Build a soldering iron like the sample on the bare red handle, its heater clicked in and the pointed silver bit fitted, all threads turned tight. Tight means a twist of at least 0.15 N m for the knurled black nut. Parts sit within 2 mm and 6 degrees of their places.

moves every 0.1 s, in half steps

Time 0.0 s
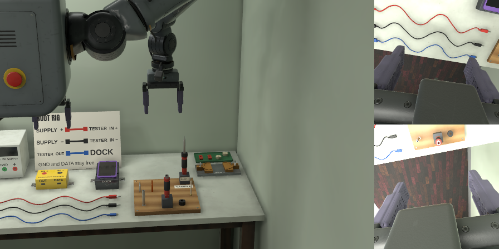C521 R482650656500600500599500510094e519536609 L390671674500600500600500510094e343645603

hold
B501500498
B502500492
B504500483
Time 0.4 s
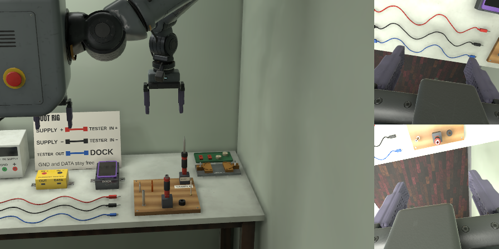C521 R483650655500600500600500509094e520536608 L392671675500600500600500508094e344645604

B506500475
B508499467
B510499460
B512499453
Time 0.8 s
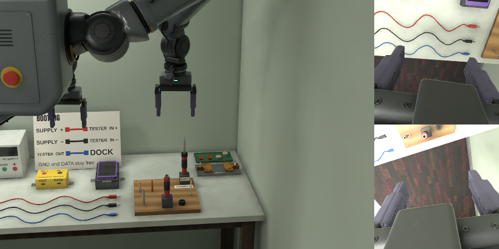C521 R494650648500600500600500498094e524536598 L405671678500600500600500497094e348645612

B513499446
B515499440
B516498435
B517498430
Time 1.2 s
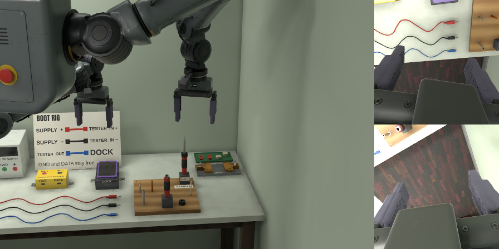C521 R509650633500600500598500479094e529536580 L427671680500600500598500478094e359645625

B518498426
B519498423
B520498421
B520498420
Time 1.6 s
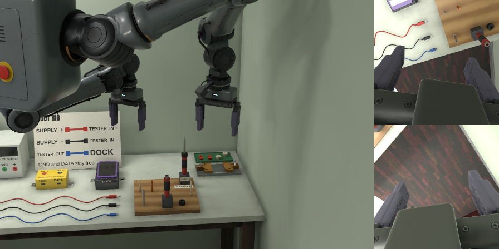C521 R524650612500600500590500456094e531536555 L455671676500600500590500456094e376645639

B520498420
B520498419
B520498420
B519498422
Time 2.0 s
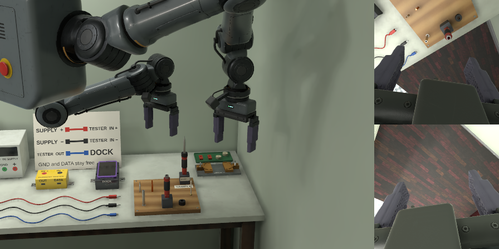C521 R533650586500600500576500435094e526536529 L483671665500600500576500435094e397645649

B518498426
B517498429
B517498433
B516498438
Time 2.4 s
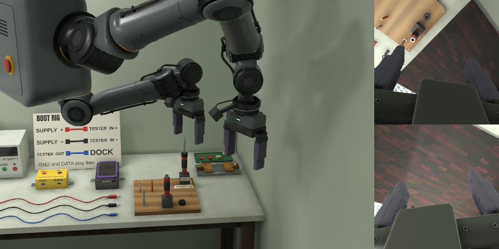C521 R536650562500600500561500420094e517536508 L504671651500600500560500420094e417645653

B514499444
B512499451
B510499458
B508499465
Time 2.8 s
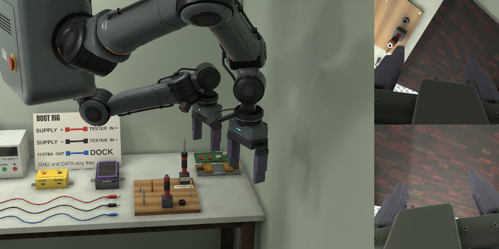C521 R535650546500600500548500413094e508536494 L516671638500600500548500412094e432645653

B507500472
B505500480
B503500488
hold
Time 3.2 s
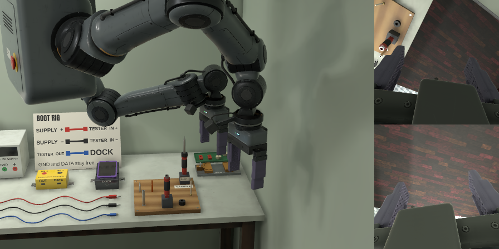C521 R534650540500600500544500410094e503536489 L520671633500600500543500410094e438645653

hold
hold
hold
hold
R500494500e500494500 L500494500e500494500
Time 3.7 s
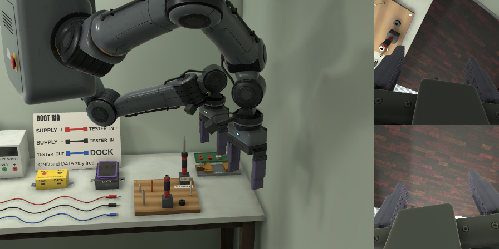C521 R534650541500600500544500410094e503536489 L520671633500600500543500410094e438645653

R500478500e500478500 L500478500e500478500
R500462500e500464500 L500462500e500464500
R500456500e500458500 L502456500e500458500
R500460500e500460500 L500460500e500458500
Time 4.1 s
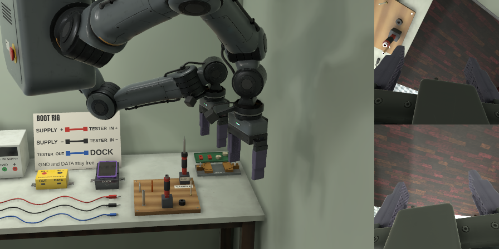C521 R534643541500600500544500410094e503529489 L520663633500600500543500410094e438638653

R500470500e502468500 L500470500e498466500
Re502484500
hold
hold
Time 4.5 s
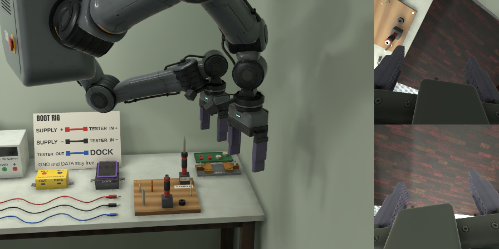C521 R534639541500600500544500410094e503525489 L520660633500600500543500410094e437634653

hold
L500498500
L500500502
L502512513502498500500
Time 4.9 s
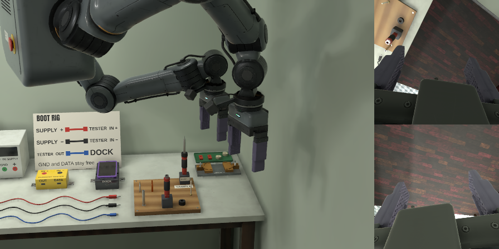C521 R534639541500600500544500410094e503525489 L520660634500600500543500410094e437634653

L505544541502494500500
L505584580504492501500e470516509
L493624610506488501500e455524513
L475652626504488501500e446526519
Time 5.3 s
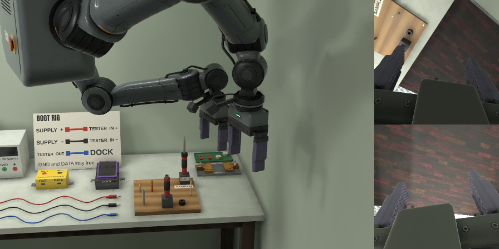C521 R534639541500600500544500410094e503525489 L521677649499600503549503413094e432637655

L454662628500488498500
L436656611496488497500
L433632586496490499500e446518517
L446592556496494497500e461512516
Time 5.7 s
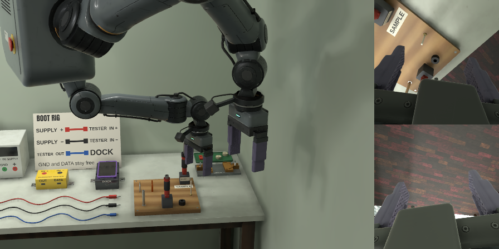C521 R534639540500600500544500410094e503525489 L509710673499600501556502417094e421642659

L469546529496496497500e476506508
L488516508e489502502
hold
hold
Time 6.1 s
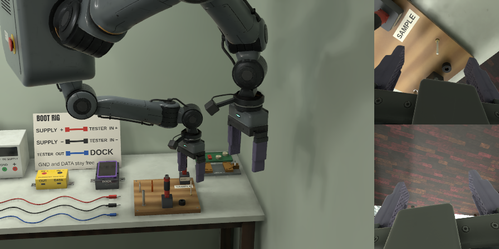C521 R534639541500600500544500410094e503525489 L505716677500600500558500418094e418643660

hold
L500510498502500500460
L500522498502500500460
L500532498500500500460
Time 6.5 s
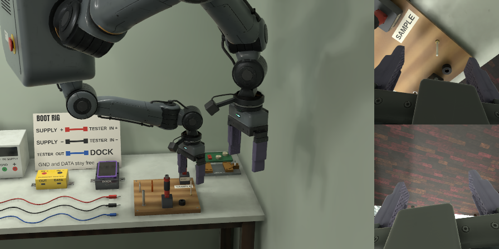C521 R534639541500600500544500410094e503525489 L505719677500600501558501418094e418642660

L502538498
L502532498500500500460
L500520498500500500460
L500510500500500500473
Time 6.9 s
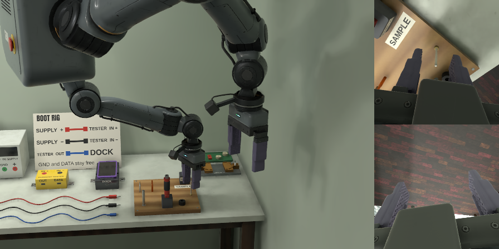C521 R534639541500600500544500410094e503525489 L505725677500600500558500418036e420642661

hold
hold
L500498500500500498476
hold
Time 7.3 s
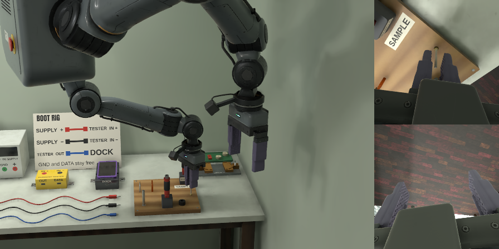C521 R534639541500600500544500410094e503525489 L505725677500600500558500418010e420642661

hold
hold
hold
hold
L500486500
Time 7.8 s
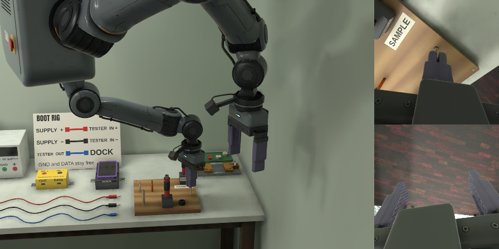C521 R534639541500600500544500410094e503525489 L505725677500600500558500418002e420642661

L498466498
L493440495
L486420487
L475410478
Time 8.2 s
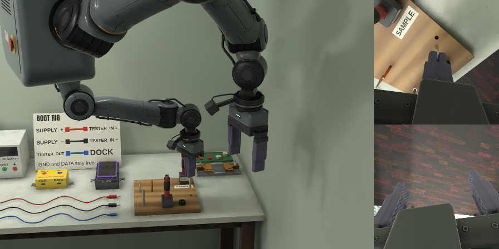C521 R534639541500600500544500410094e503525489 L503713675501600501558500418002e415643659

L465410466500500502500
L453418455
L446430448
L444454448
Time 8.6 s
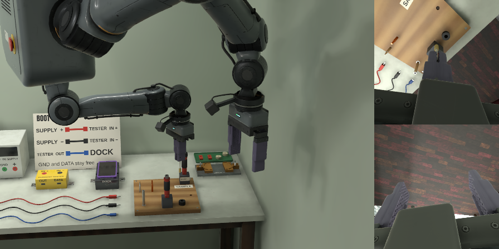C521 R534639541500600500544500410094e503525489 L494695666501600501558500418002e404646653

L447474452
L461490465
L477502478
L492504488
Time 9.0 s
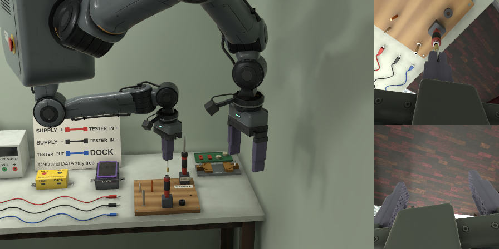C521 R534639541500600500544500410094e503525489 L485692658500600500558500418002e395646652

hold
L500500500
hold
hold
L498504502
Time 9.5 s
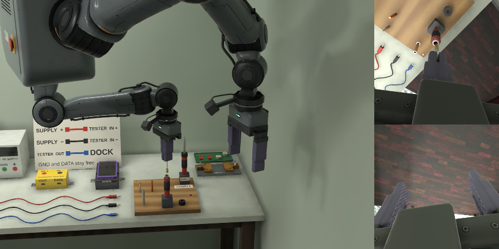C521 R534639541500600500544500410094e503525489 L485692658500600500558500418002e395646651

L497508504
L499510504
L500508502
L500506500
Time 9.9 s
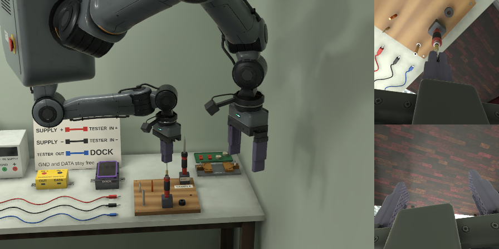C521 R534639541500600500544500410094e503525489 L485694658500600500558500418002e394646652

L500508500
L500508500
hold
L500502500
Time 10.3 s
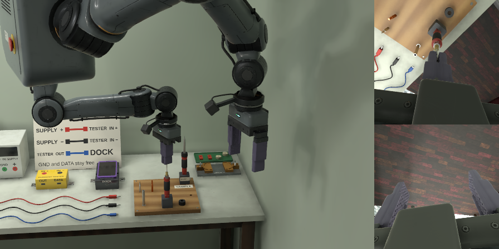C521 R534639541500600500544500410094e503525489 L484695658500600500558500418002e394646652

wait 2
L500500500
L500502500
L500510500
L498518500
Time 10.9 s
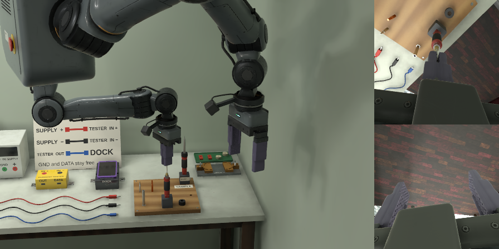C521 R534639541500600500544500410094e503525489 L485697658500600500558500418002e394646652

L498518500
L500514500
L502510500
L498514500
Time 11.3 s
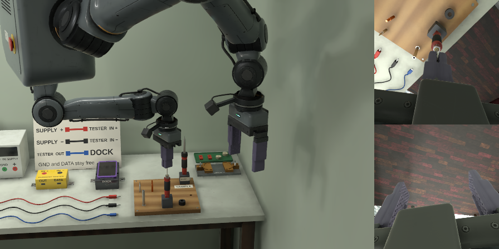C521 R534639541500600500544500410094e503525489 L485698658500600500558500418002e394646652

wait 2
L498508500
L498504500
L498498500
L498496500
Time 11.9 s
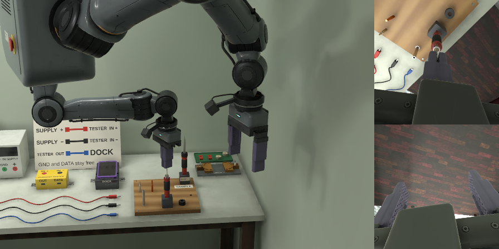C521 R534639541500600500544500410094e503525489 L485698658500600500558500418002e394646652

hold
L500496500
L500498500
hold
hold
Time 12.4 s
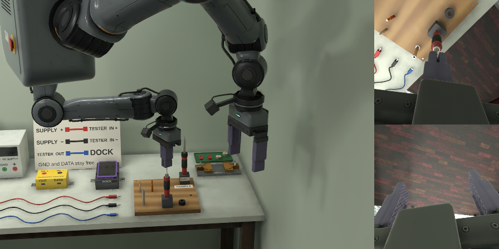C521 R534639541500600500544500410094e503525489 L484698658500600500558500418002e394646652

L500504500
L500506500500500500522
hold
hold
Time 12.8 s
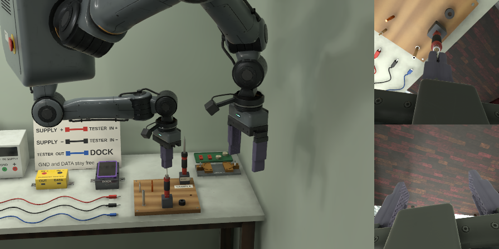C521 R534639541500600500544500410094e503525489 L485698658500600500558500418002e394646652

hold
hold
hold
L500498500
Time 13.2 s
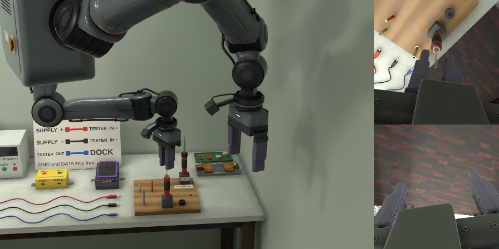C521 R534639541500600500544500410094e503525489 L484699658500600500558500418024e394646652

L500484500
L498466502
L490456509
L480458521
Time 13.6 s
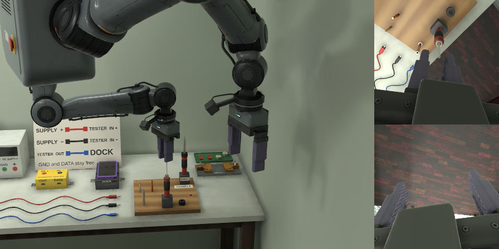C521 R534639541500600500544500410094e503525489 L483691660500600500558500418024e393646651

L459486540
L442520557
L434548564
L439562561
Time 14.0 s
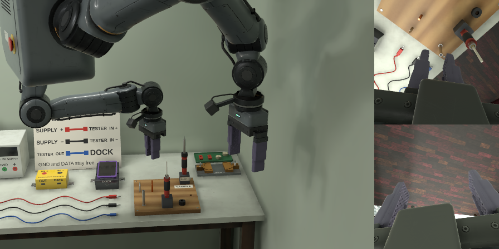C521 R534639541500600500544500410094e503525489 L471697672500600500558500418024e384646649

L444574555
L449580550
L463578538
L476570522
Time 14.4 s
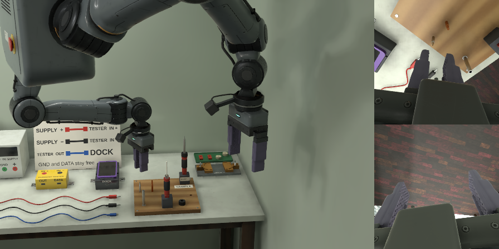C521 R534639541500600500544500410094e503525489 L461714682500600500558500418024e379645647

L488552510
L495534505
L500516502
hold
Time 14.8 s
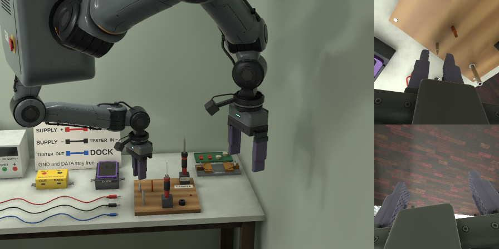C521 R534639541500600500544500410094e503525489 L460720683500600500558500418024e379645648

hold
L500512498
L502528498
L502540500
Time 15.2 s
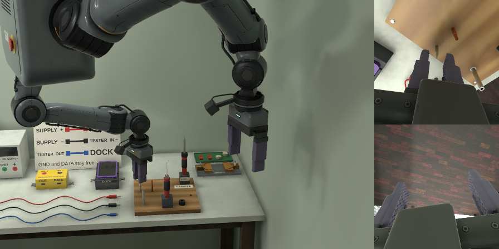C521 R534639541500600500544500410094e503525489 L460724682500600500558500418024e379645649

L500544500
L500536500
L500524500
L500512500
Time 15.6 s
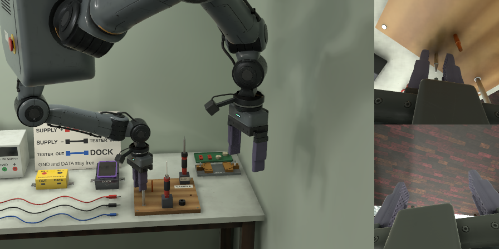C521 R534639541500600500544500410094e503525489 L460731682500600500558500418024e381645651

hold
L500500500
L500500500500500500476
hold
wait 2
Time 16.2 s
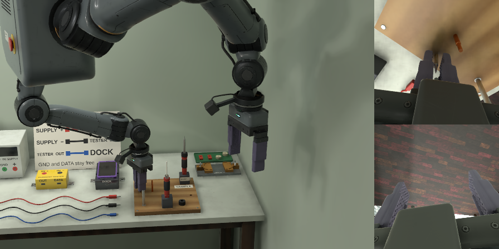C521 R534639541500600500544500410094e503525489 L460732682500600500558500418007e381645651

hold
hold
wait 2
L500488500
L500472500
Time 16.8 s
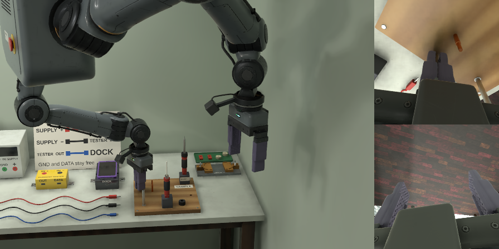C521 R534639541500600500544500410094e503525489 L460731682500600500558500418005e381645651

L500458500
L502444498
L510426491
L517414483
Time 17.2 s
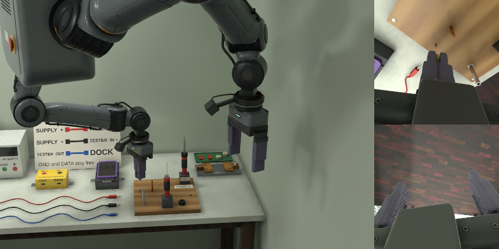C521 R534639541500600500544500410094e503525489 L461718682500600500558500418005e379645648

L525412474
L534414467
L543420461
L548426453
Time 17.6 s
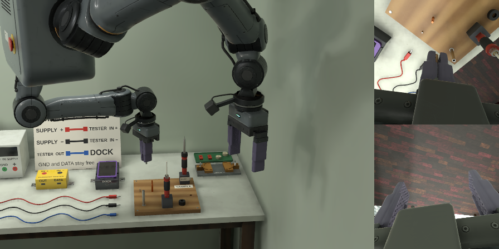C521 R534639541500600500544500410094e503525489 L468699675500600501558500418005e381645648

L553436448
L556446447e550504504
L553460448
L546474455
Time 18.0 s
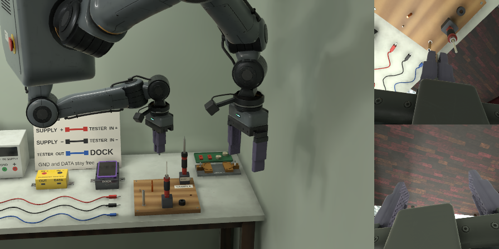C521 R534639541500600500544500410094e503525489 L480687663500600501558500418005e391646650

L532488469
L519496481
L508500489
hold
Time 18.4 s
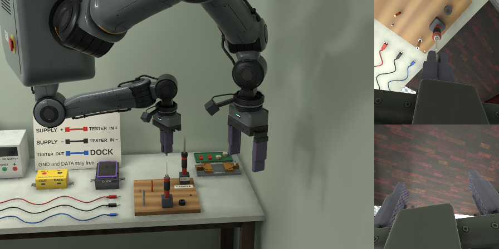C521 R534639541500600500544500410094e503525489 L485685658500600500558500418005e396646651

L500500500
hold
L500502500
L500512502
L497520504
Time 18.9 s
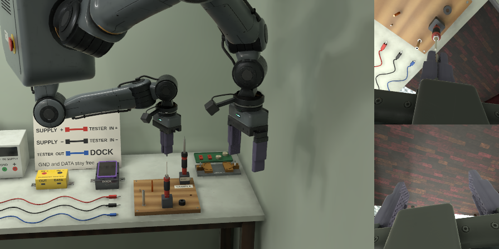C521 R534639541500600500544500410094e503525489 L485686658500600500558500418005e395646651

L498522502
L500518500
L500514500
L500508500
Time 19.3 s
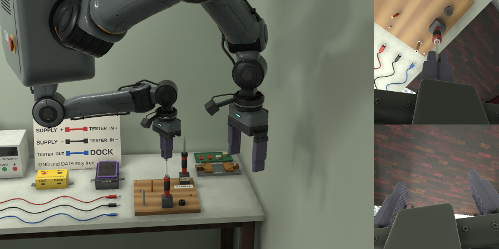C521 R534639541500600500544500410094e503525489 L484690658500600500558500418005e395646651

L500506500
L500506500
hold
hold
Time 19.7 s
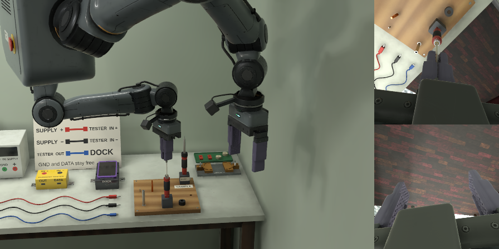C521 R534639541500600500544500410094e503525489 L484691658500600500558500418005e395646651

hold
L500512500
L500526500
L500526500
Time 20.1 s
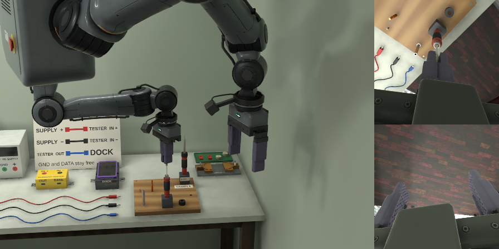C521 R534639541500600500544500410094e503525489 L484695658500600500558500418005e394646652

L500518500
L500510500
hold
hold
L500500502500500500519
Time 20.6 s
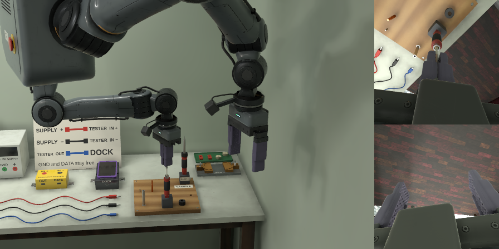C521 R534639541500600500544500410094e503525489 L484697658500600500558500418005e394646652

hold
L500500500
hold
hold
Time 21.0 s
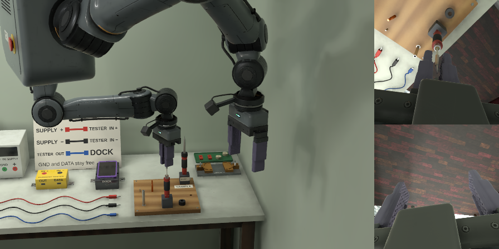C521 R534639541500600500544500410094e503525489 L484697659500600500558500418022e394646652

hold
hold
hold
L500492500
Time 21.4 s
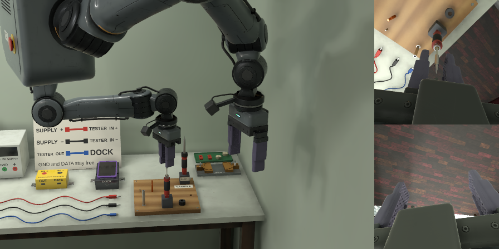C521 R534639541500600500544500410094e503525489 L484696659500600500558500418024e394646652

L500478500
L498460500
L492448499
L474458500
